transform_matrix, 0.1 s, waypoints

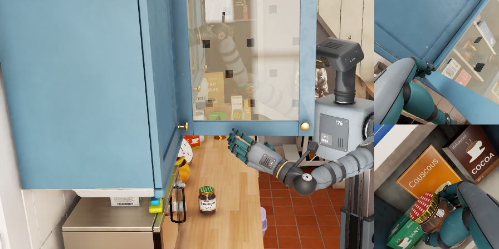R 620 -360 719, 99 2 -16, 2 -100 1, 61, tips 14 9 124, 21 84 125, 4 85 125, -13 88 121, -28 85 109. L 574 23 450, -43 -90 10, -81 34 -47, 96, tips 15 12 123, 21 -106 124, 4 -106 125, -13 -107 122, -28 -104 102. Camera 1573 996 955, -59 -75 -31, -77 63 -6
right matrix: 0.158 0.022 0.987 0.620 0.016 -1.000 0.020 -0.360 0.987 0.013 -0.158 0.719; gripper: 0.061; thumb: 0.014 0.009 0.124; index: 0.021 0.084 0.125; middle: 0.004 0.085 0.125; ring: -0.013 0.088 0.121; little: -0.028 0.085 0.109
left matrix: -0.389 -0.814 -0.431 0.574 0.284 0.339 -0.897 0.023 0.876 -0.471 0.100 0.450; gripper: 0.096; thumb: 0.015 0.012 0.123; index: 0.021 -0.106 0.124; middle: 0.004 -0.106 0.125; ring: -0.013 -0.107 0.122; little: -0.028 -0.104 0.102

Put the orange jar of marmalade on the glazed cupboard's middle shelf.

right matrix: 0.160 0.017 0.987 0.623 0.014 -1.000 0.015 -0.360 0.987 0.011 -0.161 0.715; gripper: 0.047; thumb: 0.017 0.043 0.118; index: 0.021 0.066 0.123; middle: 0.004 0.075 0.123; ring: -0.013 0.082 0.122; little: -0.027 0.083 0.109
left matrix: -0.388 -0.815 -0.431 0.574 0.284 0.339 -0.897 0.022 0.877 -0.471 0.100 0.450
